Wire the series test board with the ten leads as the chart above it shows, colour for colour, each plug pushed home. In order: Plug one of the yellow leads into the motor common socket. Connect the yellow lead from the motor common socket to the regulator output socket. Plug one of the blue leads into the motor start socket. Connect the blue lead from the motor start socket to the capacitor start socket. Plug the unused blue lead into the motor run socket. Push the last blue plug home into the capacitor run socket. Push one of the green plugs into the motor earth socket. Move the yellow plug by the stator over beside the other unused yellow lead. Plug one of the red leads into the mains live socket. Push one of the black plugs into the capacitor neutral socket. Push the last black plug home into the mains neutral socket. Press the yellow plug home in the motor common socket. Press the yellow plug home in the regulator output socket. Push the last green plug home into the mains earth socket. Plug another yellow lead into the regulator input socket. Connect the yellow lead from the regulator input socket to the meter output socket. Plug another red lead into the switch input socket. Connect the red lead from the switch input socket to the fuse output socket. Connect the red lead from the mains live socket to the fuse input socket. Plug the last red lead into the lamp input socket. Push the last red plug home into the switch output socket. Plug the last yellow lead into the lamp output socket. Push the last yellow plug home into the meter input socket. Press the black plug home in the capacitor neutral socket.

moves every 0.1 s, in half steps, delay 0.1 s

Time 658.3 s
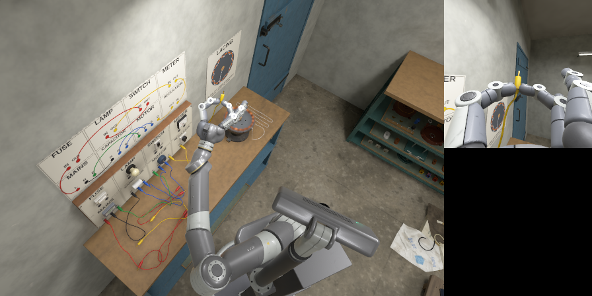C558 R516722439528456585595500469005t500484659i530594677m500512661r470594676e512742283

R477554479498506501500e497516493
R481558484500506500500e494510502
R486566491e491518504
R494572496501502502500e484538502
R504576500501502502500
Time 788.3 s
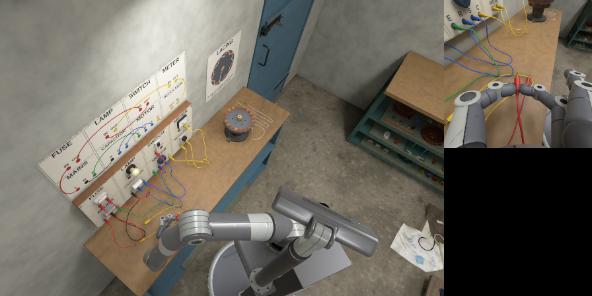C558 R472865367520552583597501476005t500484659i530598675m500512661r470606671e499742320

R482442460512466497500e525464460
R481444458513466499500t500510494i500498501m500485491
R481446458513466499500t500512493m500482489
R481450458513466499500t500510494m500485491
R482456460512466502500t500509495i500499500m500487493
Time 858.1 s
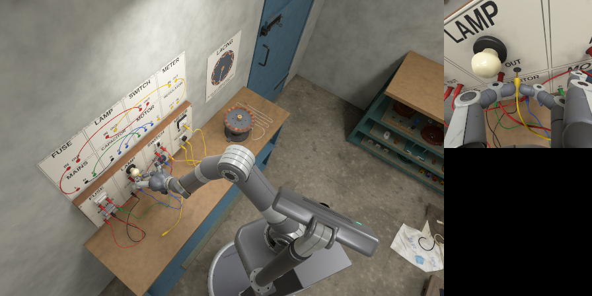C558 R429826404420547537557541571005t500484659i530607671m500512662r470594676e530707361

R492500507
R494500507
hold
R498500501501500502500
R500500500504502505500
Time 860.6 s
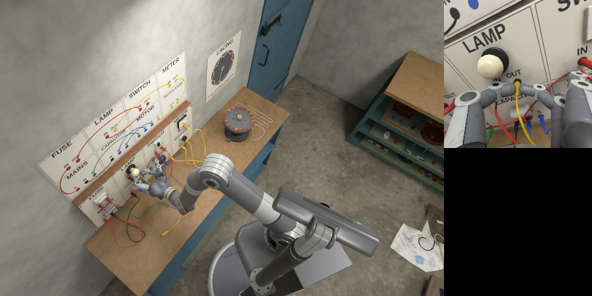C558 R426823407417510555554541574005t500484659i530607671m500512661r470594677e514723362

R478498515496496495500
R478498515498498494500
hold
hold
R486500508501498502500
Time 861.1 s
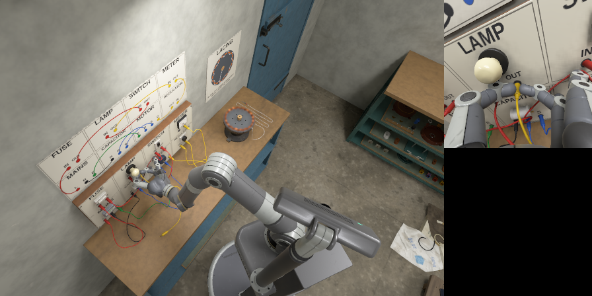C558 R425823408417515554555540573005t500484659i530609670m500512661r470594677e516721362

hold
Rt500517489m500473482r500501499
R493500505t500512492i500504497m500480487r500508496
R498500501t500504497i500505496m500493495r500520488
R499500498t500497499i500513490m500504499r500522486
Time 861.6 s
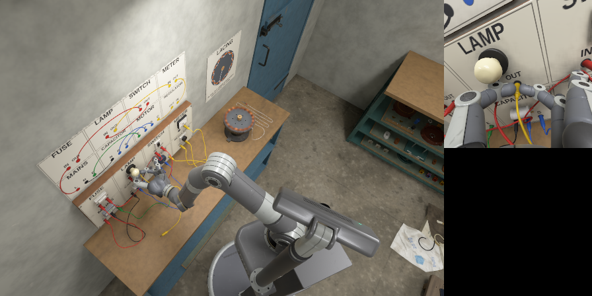C558 R425823408417514554554541573005t500484659i530609669m500512661r470599674e516721362

Rt500496499i500514488m500505499r500519487
R509502494i500514488m500506499r500512492
R515506490499498498500i500513488m500503500r500508494
R519506488m500501500
R519504488497500499500i500510489
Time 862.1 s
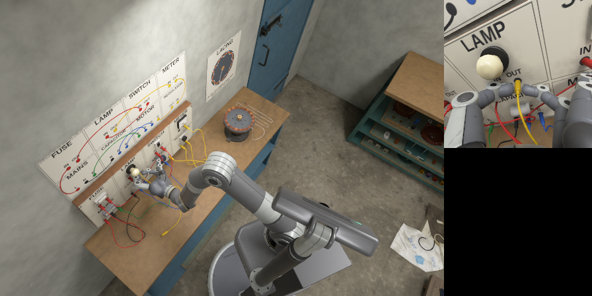C558 R427824406416515552553541574014t500481658i530622659m500518660r470624658e517720363

R512500493i500507492
Ri500506493
R500500500i500505494
Ri500504494
Ri500504494
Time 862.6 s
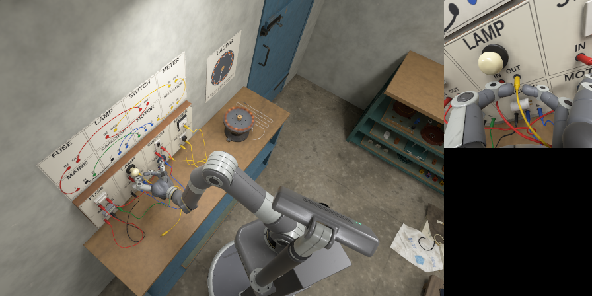C558 R429824405416516552554541574014t500480658i530626656m500518660r470625657e517720363

Ri500504493
Ri500505492
Rt500504500i500503496m500496500
Rt500505500i500500499m500495500
Ri500499500
Rt500504500m500495500
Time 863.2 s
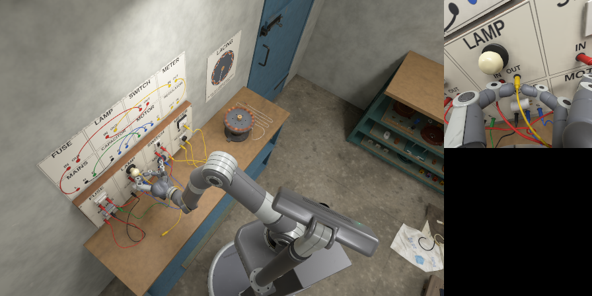C558 R429824405416516552554541574009t500483658i530623658m500515660r470625657e517720362

Rt500503500m500495500
Rt500504500m500495500
Rt500504500m500495500
Rt500502498i500505495m500495497
Rt500509494i500502498m500485491r500496503
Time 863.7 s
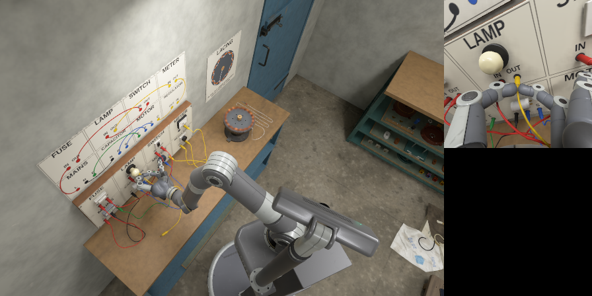C558 R429824405416516552554541574000t500487659i530619662m500510661r470625657e517719362

R493500505t500515490i500499501m500477484r500493506
R488500509t500516489i500496503m500475482r500493506
R482498514i500495504r500492506
R479500517i500494504r500492506
R482500515i500494504r500492506
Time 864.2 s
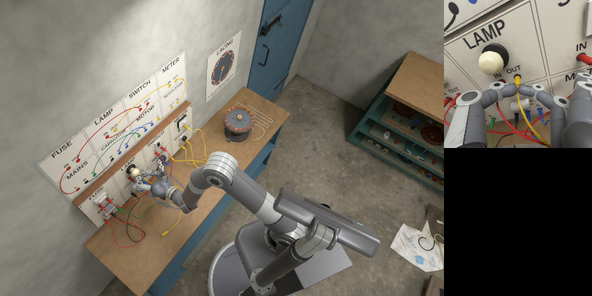C558 R428824405416516552554541574000t500487658i530614666m500510660r470617664e517720363

Rr500492505
Ri500494503r500492505
hold
Ri500494503r500494503
Ri500493504
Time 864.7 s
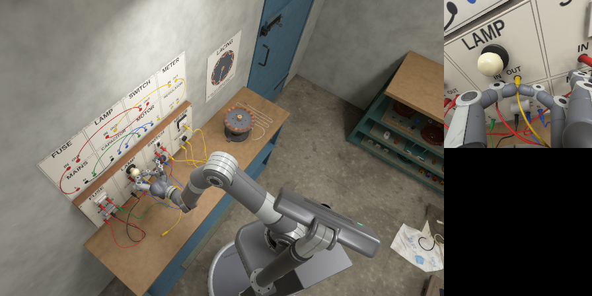C558 R428824405416516552554541574000t500486658i530604672m500510660r470605672e517720363

hold
Ri500495502r500496502
hold
Ri500498501r500496502
hold
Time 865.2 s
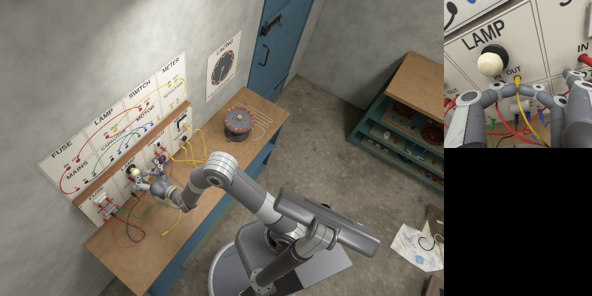C558 R428824406416516552554541574000t500486658i530596676m500510660r470598675e517720363

hold
R487500511t500515491i500501499m500477485r500501499
R491500510t500507495i500512493m500487492r500512494
R494500507t500497499i500523486m500502498r500517490
R497500503t500493501i500521486m500509500r500516490e497498493
R502500499t500492501i500516489m500510501r500514490
R507498495t500494501i500509492r500513489
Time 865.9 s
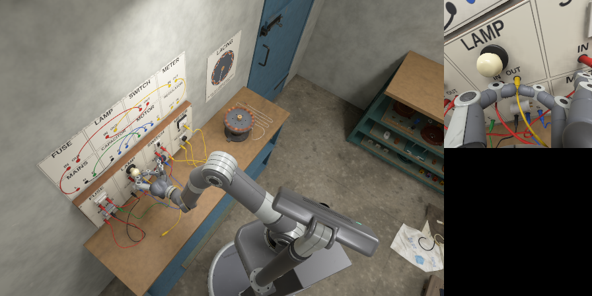C558 R427824406416516552554541574005t500484657i530615665m500512658r470611667e517720362

R512496493t500498500i500506495m500502501
R517494489i500504496
R529490480i500504497
R540486471
R552486462
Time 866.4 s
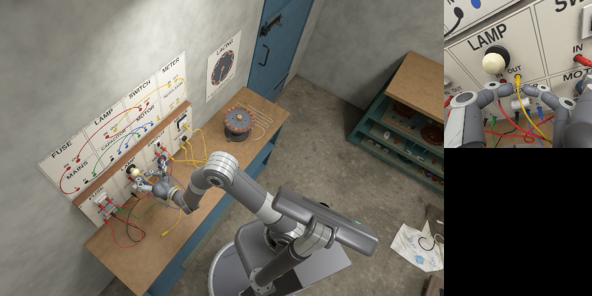C558 R431823403416516552554541574016t500479658i530624658m500519660r470624657e518717361

R560488455i500503497
R565490451501500497500r500500501
R562492450500496494500e518472476
R549494455499492487500i500505495r500500501
R536496460500486483500i500507494
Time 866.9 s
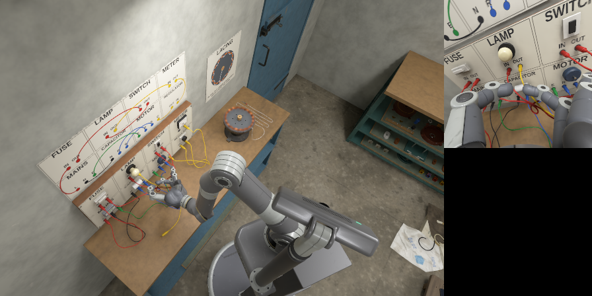C558 R447820391415518550552540575016t500479658i530622659m500518660r470625656e524710357

R527496464498482477500i500508492
R522494468498480473500i500508492r500501499
R517494467497478471500i500507493
R517496467497478471500i500507493r500502498
R514500469501476474500i500499501
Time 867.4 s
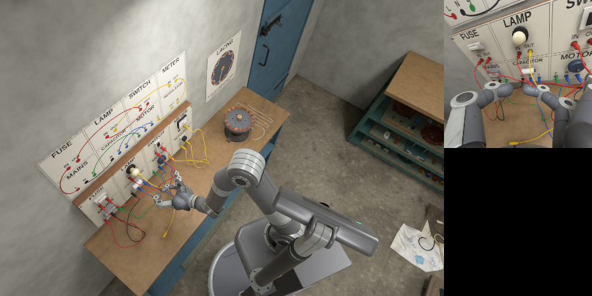C558 R454819381413537532544531584016t500479658i530627654m500518660r470623658e538698353

R512510470504474477500i500496504
R512522470506470483500
R514532469508468488500r500503497
R514540471512466493500
R512544470513464495500
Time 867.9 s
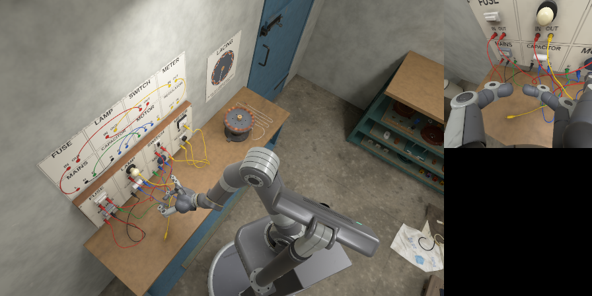C558 R458824371415552512525519595016t500479658i530625656m500518660r470623659e545694353

R511546468511464496500e466528524
R514544469512466497500
R514544469512466497500
R512544470513466495500
R511544472513466495500
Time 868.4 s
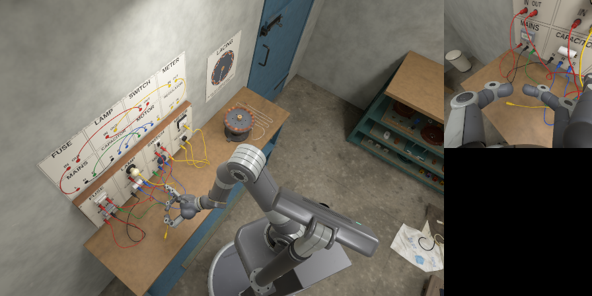C558 R462836362417554490492506600016t500479658i530625656m500518660r470622659e536702360

R511546472512466497500
R505550481510468498500e460540518
R502556493508472499500e454548520
R496562501509474501500
R495568509508476503500
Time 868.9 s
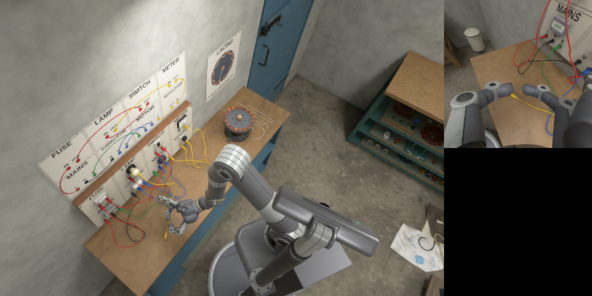C558 R464850355424558472462495592016t500479658i530625656m500518660r470622659e525712365

R494570511506476504500
R492568514508478503500e461570526
R494566513508480503500e464566518
R497562510505484502500e471564518
R502554510503490501500e479554517
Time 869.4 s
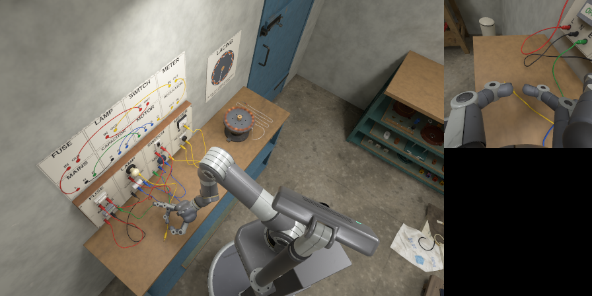C558 R462869358429558459443487581016t500479658i530625656m500518660r470622659e514731373

R504544509503494501500
R505530507
R505516502
R503506501
hold
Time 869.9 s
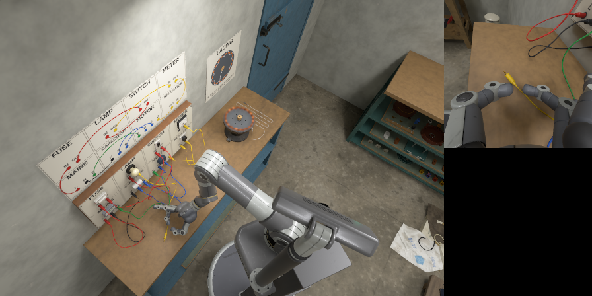C558 R463880360431558456438485577016t500479658i530625656m500518660r470622659e510742377

R501502502
hold
R500500500
hold
hold
hold
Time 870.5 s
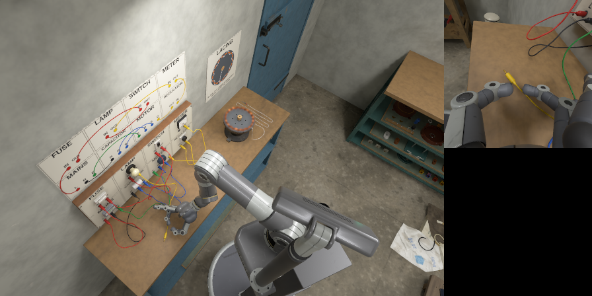C558 R463880360431558456438485577016t500479658i530625656m500518660r470622659e510742377

R500500500500494500500
R497502499500488500500
R494504496500480500500
R491506493500472500500
R488506492500468500500e485518489
